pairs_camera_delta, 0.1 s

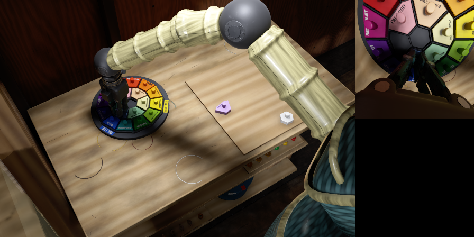R -202 -35 1432, 4 59 81, 81 45 -36, 9. Base. Camera 1188, -4 -58 -81

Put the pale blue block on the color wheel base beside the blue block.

position x=+0 y=+0 z=+0 grip=+12 | base forward=+0 left=+0 turn_left=+0.0
